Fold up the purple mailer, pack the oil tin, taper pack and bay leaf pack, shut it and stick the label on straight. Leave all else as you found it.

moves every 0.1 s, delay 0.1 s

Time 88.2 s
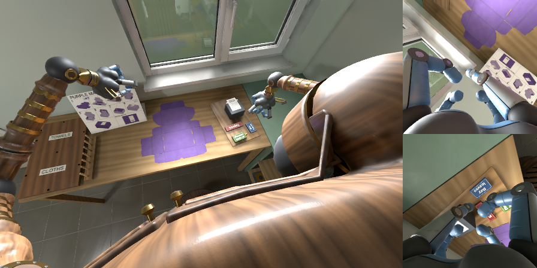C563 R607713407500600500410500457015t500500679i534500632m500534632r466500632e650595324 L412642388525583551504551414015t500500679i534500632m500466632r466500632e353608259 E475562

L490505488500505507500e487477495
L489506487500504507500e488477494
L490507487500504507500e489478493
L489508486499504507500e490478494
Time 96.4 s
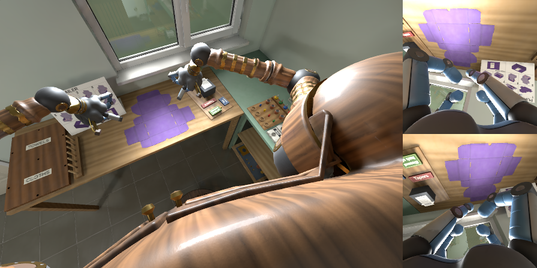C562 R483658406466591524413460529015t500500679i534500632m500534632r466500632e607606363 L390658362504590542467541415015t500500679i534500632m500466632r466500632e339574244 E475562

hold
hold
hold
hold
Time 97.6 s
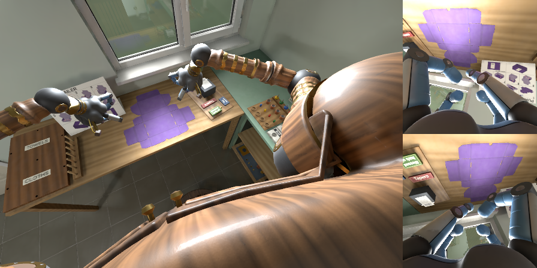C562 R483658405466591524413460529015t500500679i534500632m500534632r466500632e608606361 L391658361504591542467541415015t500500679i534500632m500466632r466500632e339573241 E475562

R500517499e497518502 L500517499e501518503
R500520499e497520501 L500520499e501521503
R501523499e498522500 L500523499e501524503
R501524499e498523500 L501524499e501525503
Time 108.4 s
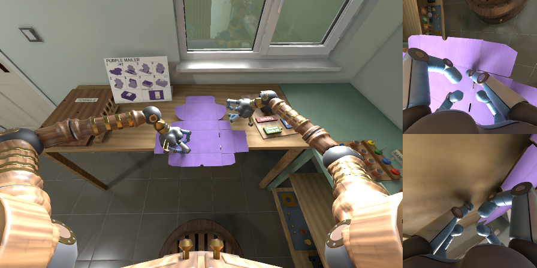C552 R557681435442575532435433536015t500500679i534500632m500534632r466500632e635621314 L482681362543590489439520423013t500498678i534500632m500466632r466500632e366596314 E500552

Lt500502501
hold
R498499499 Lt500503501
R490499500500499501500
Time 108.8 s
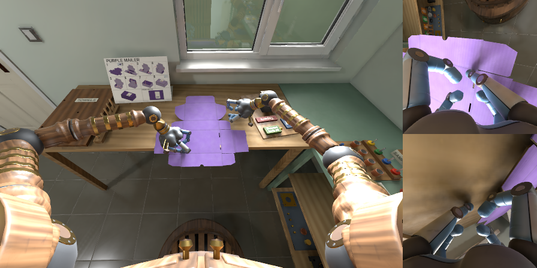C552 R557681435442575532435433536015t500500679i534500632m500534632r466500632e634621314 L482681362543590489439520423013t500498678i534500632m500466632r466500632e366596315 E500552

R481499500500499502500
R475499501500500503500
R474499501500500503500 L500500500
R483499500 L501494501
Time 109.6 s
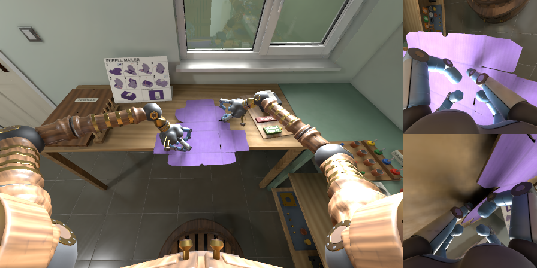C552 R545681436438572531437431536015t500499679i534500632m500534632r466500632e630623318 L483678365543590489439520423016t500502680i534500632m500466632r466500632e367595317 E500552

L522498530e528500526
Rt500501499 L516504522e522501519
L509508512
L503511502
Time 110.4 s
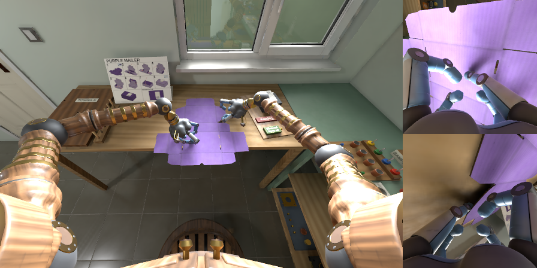C552 R545681436438572532437431536016t500499679i534500632m500534632r466500632e629623318 L492682377543590489439520423005t500491673i534500632m500466632r466500632e378599326 E500552

R499499500500500501500t500502499 Lt500509506
R500494498504499506500 L500510501t500511507
R501488496509497511500t500502499 Lt500512508
R502481491515495512500 Lt500517511
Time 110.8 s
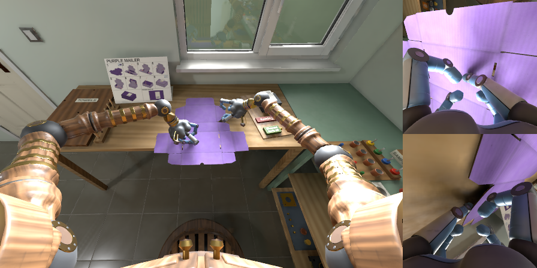C552 R545679436434567534441426532016t500499679i534500632m500534632r466500632e630628314 L492683377544589490439521423002t500487670i534500632m500466632r466500632e377599325 E500552

R502474486520494510500 Lt500520512
R501469481526491505500t500503498e506527464 Lt500525513
R500467476530489499500e506523464 Lt500526514
R500469471531488497500t500504498e502523465 L500510499t500527514
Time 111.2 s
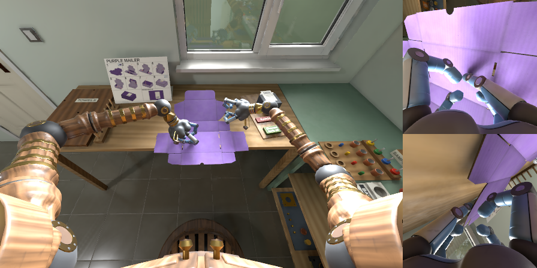C552 R545668431424548543448415503016t500498680i534500632m500534632r466500632e632637302 L492682377544589490439521423003t500489672i534500632m500466632r466500632e377599326 E500552

R500474467530486497500 Lt500523513
R499479463529486496500 Lt500525512
R499482459527487495500e492523465 Lt500526513
R499488456522490496500t500503498e492521462 Lt500527514
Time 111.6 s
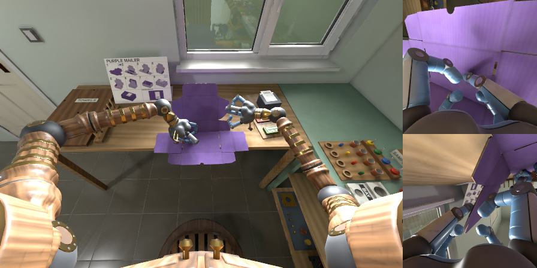C552 R545655414417531546447432450015t500500679i534500632m500534632r466500632e631650280 L492682377544589490439521423005t500490673i534500632m500466632r466500632e377599326 E500552

R498494455516494497500e491521460 Lt500530515
R497500458506493500500e493515469
R496505463496491503500e498506483 Lt500531515
R496508470492490504500e502500493 Lt500537516
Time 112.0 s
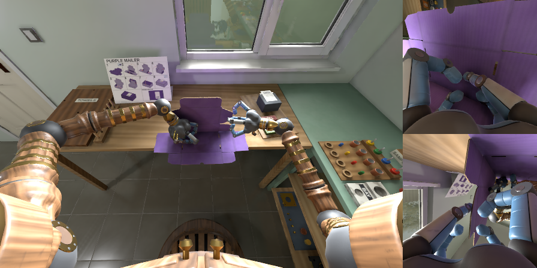C552 R544653396413524543451444433016t500499679i534500632m500534632r466500632e628657266 L492682378544589491439522424005t500491673i534500632m501466632r466500632e377599326 E500552

R498507476491491504500e504497499 Lt500538516
R499504486494494502500 Lt500540517
Lt500538516m499499501
R498500499499499500500t500499500 Lt500539516
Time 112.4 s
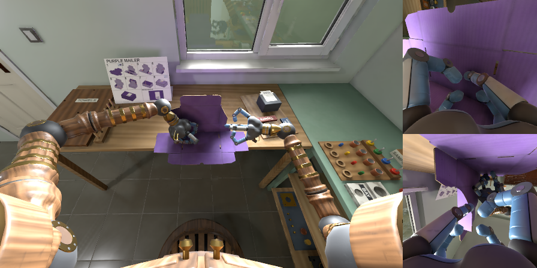C552 R543655387408524532460436435013t500502677i534500632m500534632r466500632e628657264 L492682378544589491440522423008t500493674i534500632m500466632r466500632e377599326 E500552

R499500500t500498501 Lt500539516
Lt500539517
Lt500541517
hold
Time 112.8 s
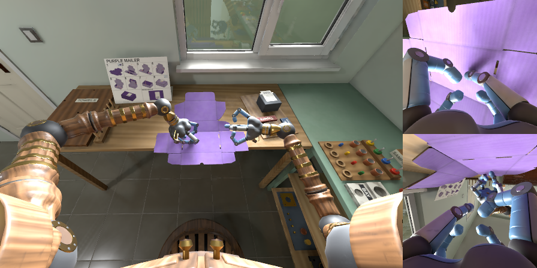C552 R543655387408524531461435435015t500500678i534500632m500534632r466500632e628657264 L492681378544589491440522423009t500494675i534500632m500466632r466500632e377599326 E500552

R498500500
Lt500542517
hold
hold
Lt500541516
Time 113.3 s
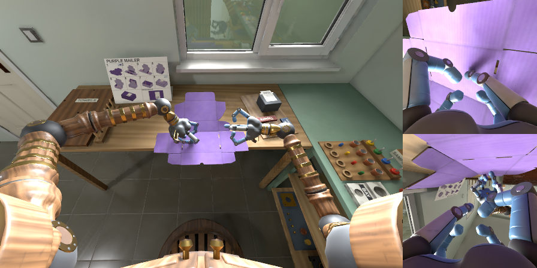C552 R543656387408524531461435435015t500500678i534500632m500534632r466500632e628657265 L492681378544589491440522423010t500495675i534500632m500466633r466500632e377599326 E500552

R500498504502501499500 Lt500540516
R502496512504503498500 Lt500538516
R503494521506506496500 Lt500537516
R505493531508508494500e504495514
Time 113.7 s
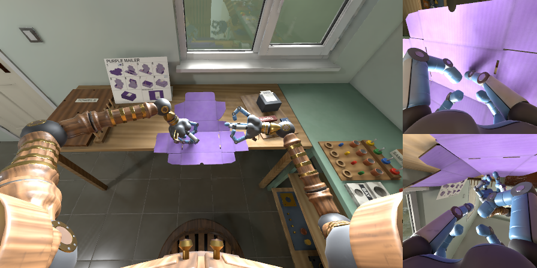C552 R544654393411525537456440433015t500500678i534500632m500534632r466500632e628657267 L492681378544589491440522423009t500494674i534500632m500466633r466500632e377599326 E500552

R506495537504508492500e512485525 Lt500539516
R506499541496506491500e520472540
R507505543488504489500 Lt500539516
R510512543483503486500
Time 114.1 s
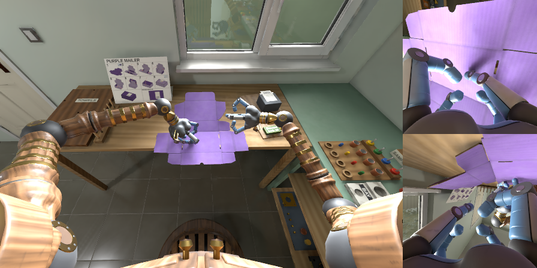C552 R547655410418539541443444440015t500500678i534500632m500534632r466500632e636645284 L492681378544589491440522423009t500494674i534500632m500466633r466500632e377599326 E500552

R514519539482501485500
R518526532482501485500 Lt500538516
R519528523483500485500e499459547 Lt500537516
R515526511484499487500e496465539
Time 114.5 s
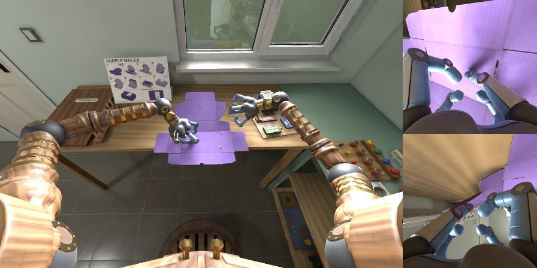C552 R555667424429565526431443455015t500500678i534500632m500534632r466500632e638626307 L492681378544589491440522423009t500494674i534500632m500466633r466500632e377599326 E500552

R509523498483498490500e492475530
R503524485482497493500e490483524 Lt500538516
R499521480482497494500
R499516482486497495500
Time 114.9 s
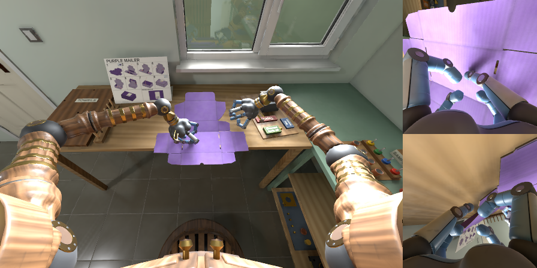C552 R557678419437577504426441468015t500500678i534500632m500534632r466500632e635618317 L492682378544589491440522423009t500494675i534500632m500466633r466500632e377599326 E500552

R499510488491498497500 Lt500539516
R499504494
Lt500540516
hold
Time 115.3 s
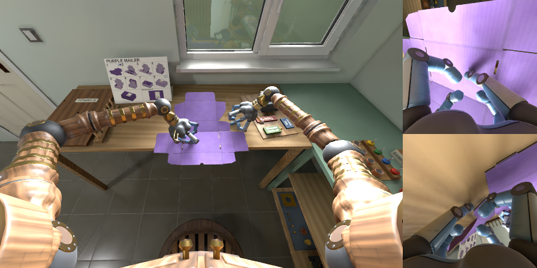C552 R558680415438579497425440472015t500500678i534500632m500534632r466500632e634617318 L492682378544589491440522423009t500494674i534500632m500466633r466500632e377599326 E500552

hold
R491500499496498501500 Lt500538516
R482500497493497501500
R477500496492498501500
R478498494492499502500
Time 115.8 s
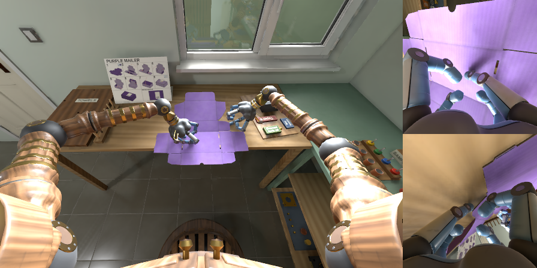C552 R553681414438578490426437474015t500500678i534500632m500534632r466500632e628616323 L492682378544589491440522423009t500494674i534500632m500466633r466500632e377599326 E500552

R485490490496504502500e502501498
R492483484500510501500e521505480 Lt500539516
R494478479503514501500t500500501e529510468 Lt500538516
R491478477506515500500
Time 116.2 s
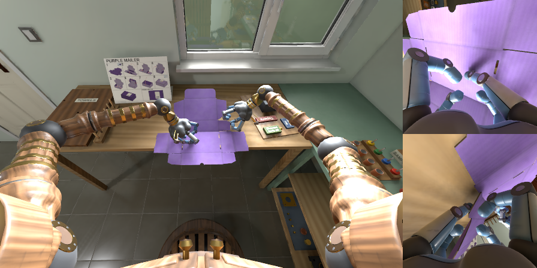C552 R547676409435576493426435484016t500499679i534500632m500534632r466500632e636618316 L492681378544589491440522423009t500494675i534500632m500466633r466500632e377598325 E500552

R483484476509514497500 Lt500539516
R474491478511512494500t500505497 Lt500538516
R468498484510508494500t500505497
R467505492507505494500e494502506
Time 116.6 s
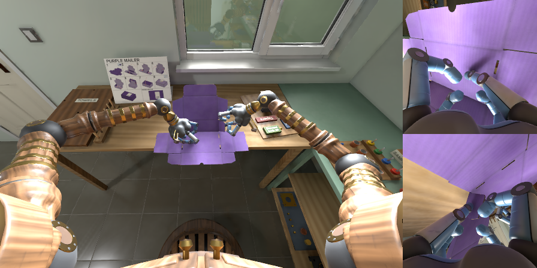C552 R539670401441579517419442491014t500501679i534500632m500534632r466500632e642622305 L492681378544589491440522423009t500494675i534500632m500466633r466500632e377599326 E500552

R469513499504502496500t500499500e487502514
R473517504502500498500
R480517506t500497501
R486514506500500499500t500497501
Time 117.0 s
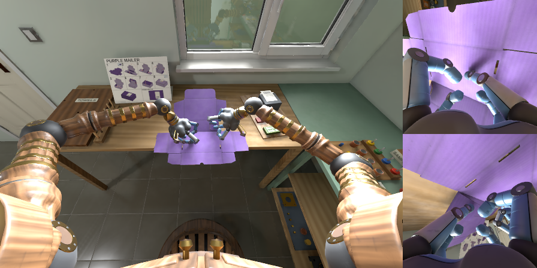C552 R528674401446581523416446491013t500502678i534500632m500534632r466500632e638623309 L492681378544589491440522423009t500494675i534500632m500466633r466500632e377598326 E500552

R493508504 Lt500537516
R497501500t500498501
R501493495501500501500t500499500 Lt500538516
R503485489 Lt500541516
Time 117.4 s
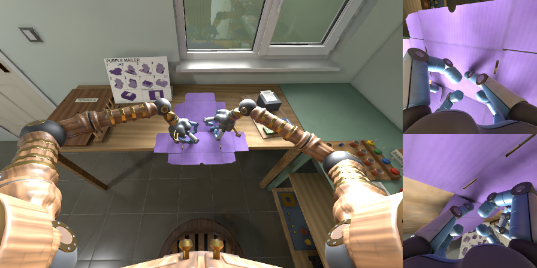C552 R524677402446581523416447491015t500500678i534500632m500534632r466500632e636625311 L492681378544589491440522423008t500494674i534500632m500466633r466500632e377598326 E500552

R505474481501500501500 Lt500540516
R505468475501500502500t500497502 Lt500541516
R504475468501500503500t500500501e517498481 Lt500539516
R502487462501499503500 Lt500537516
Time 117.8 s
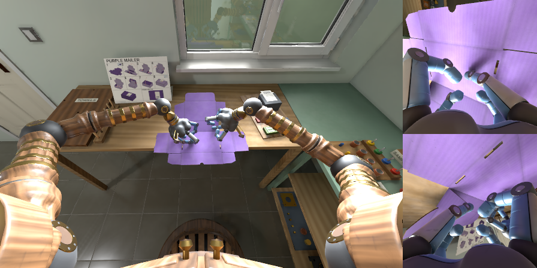C552 R526666393444579525417445490017t500498679i534500632m500534632r466500632e643624304 L492681378544589491440522423010t500495674i534500632m500466633r466500632e377598326 E500552

R500499453501499504500 Lt500536515
R499508445501500505500
R497512441501500505500e510523447
R496514440502500505500e511516446 Lt500540517
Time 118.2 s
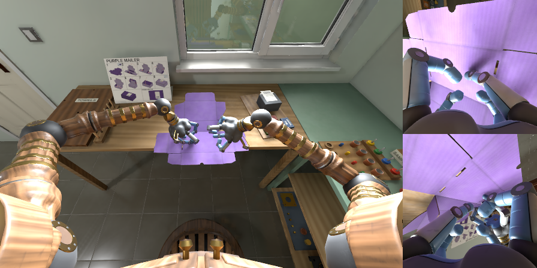C552 R526666371439574528421440489015t500500679i534500632m500534632r466500632e648633283 L492682378544589491440522423010t500495673i534500632m500466633r466500632e377599326 E500552

R492519441503501506500e518501450 Lt500541517
R488523443503503508500e524485459 Lt500539517
R487524450503504509500e517491460
R488523458503504509500 Lt500532516
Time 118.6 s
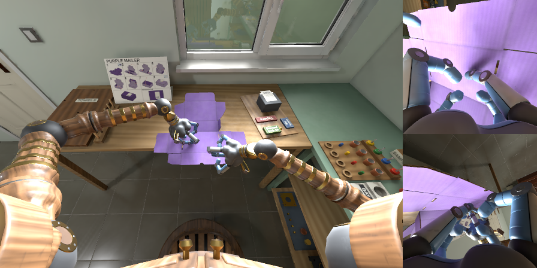C552 R522675346433566534427432488015t500500679i534500632m500534632r466500632e655633261 L492682378544589491440522423011t500496673i534500632m500466633r466500632e377599326 E500552

R489523472504505509500 Lt500536517
R491523486505505509500e491513464 Lt500533516
R493523495505505509500e494507479 Lt500528513
R495521500504505508500e495506486 Lt500530514
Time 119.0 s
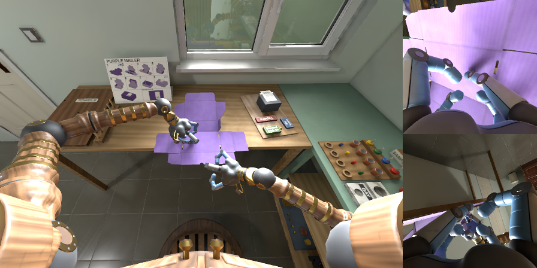C552 R518684337428553545437423488015t500500679i534500632m500534632r466500632e652639243 L492682379544589491440522423008t500494674i534500632m500466633r466500632e377599327 E500552

R497513500502503505500e497504494 Lt500530514
Re499500499 Lt500529514
Lt500530514
Lt500529514
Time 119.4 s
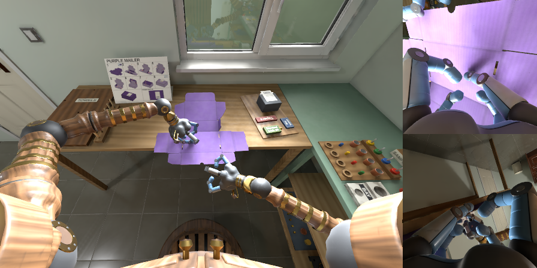C552 R517689337426547549441420488015t500500679i534500632m500534632r466500632e651640241 L492682378544589491440522423007t500493673i534500632m500466633r466500632e377599326 E500552

R499500502 Lt500528514
R499499510501500501500 Lt500527514
R498498518 Lt500526514
R498495520
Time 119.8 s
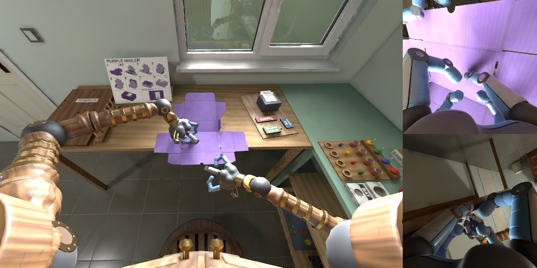C552 R517689339426546549442420488015t500500679i534500632m500534632r466500632e651640243 L492682378544589491440522423007t500493673i534500632m500466633r466500632e377599327 E500552

R498488518499500499500 Lt500526514
R499475514498500496500 Lt500527514
R499464512496500494500 Lt500528514
R499462520496501494500 Lt500529514
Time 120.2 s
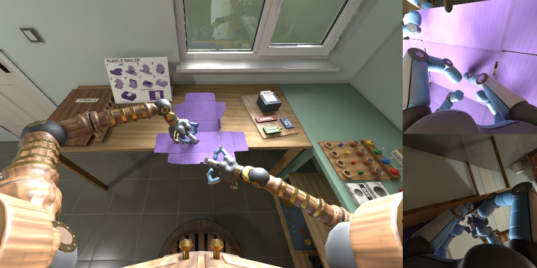C552 R516681347428550547439421490018t500497680i534500632m500534632r466500632e651639255 L492682378544589491439522423007t500492673i534500632m500466633r466500632e377599326 E500552

R498467529498501496500t500505498e496499536
R499478532t500506497e496498531
R501487528502500502500e498496521 Lt500527515
R508495512 Lt500526514
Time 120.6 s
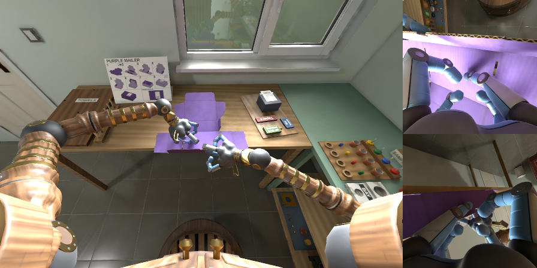C552 R516670357430555546435424493018t500497680i534500632m500534632r466500632e650637267 L492682378544589491439522423007t500492672i534500632m500466633r466500632e377599326 E500552

R518502493t500503498
R530507479 Lt500528514
R539509472t500499501
R543512476t500498501 Lt500529515
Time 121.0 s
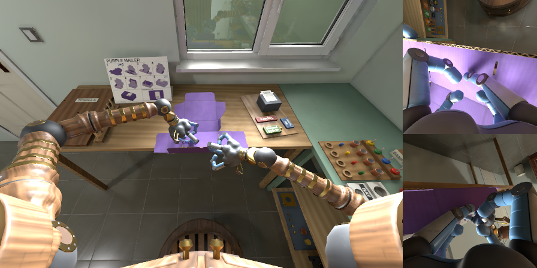C552 R525670354429553547437423491011t500504677i534500632m500534632r466500632e660628257 L492682378544589491439522423006t500492673i534500632m500466633r466500632e377599326 E500552

R543514483499500499500t500498501
R540514493498500498500t500498501 Lt500531515
R535512501498499497500t500498501
R523504511498496496500 Lt500533515
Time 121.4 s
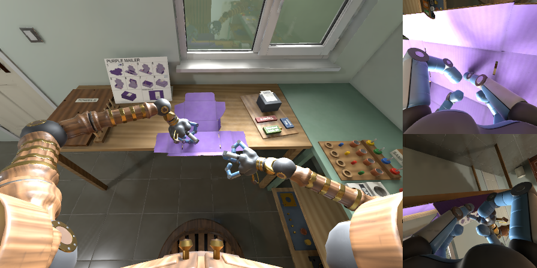C552 R543676349431555547435424493014t500501678i534500632m500534632r466500632e670608253 L492682378544589491440522423006t500491673i534500632m500466633r466500632e377599327 E500552

R510495519497493496500e512444556
R501489523497491495500e504444564 Lt500534515
R497486525497490495500e496446564 Lt500535515
R491485524498489495500e489454560 Lt500537516
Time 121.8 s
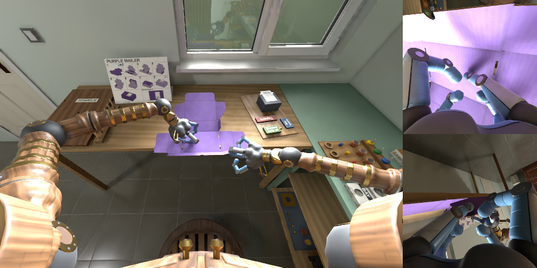C552 R548674357430561536431428488015t500500679i534500632m500534632r466500632e673584278 L492682378544589491440522423007t500492674i534500632m500466633r466500632e377599326 E500552

R481486522498487495500e484470554 Lt500537516
R472488514499486496500e482486545 Lt500535516
R466494501499489498500 Lt500535516
R467502490500494499500
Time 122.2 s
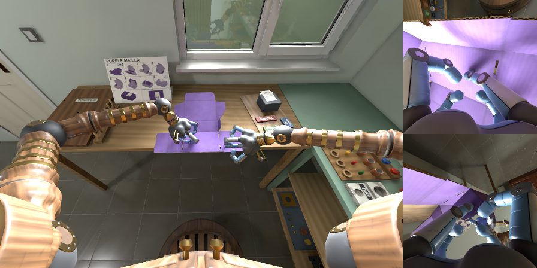C552 R539669364428566521430432476016t500499679i534500632m500534632r466500632e665576298 L492682378544589491440522423009t500494674i534500632m500466633r466500632e377599326 E500552

R472510483500497500500
R478514481500499500500t500501500
R483515482t500501500
R488511487t500501500
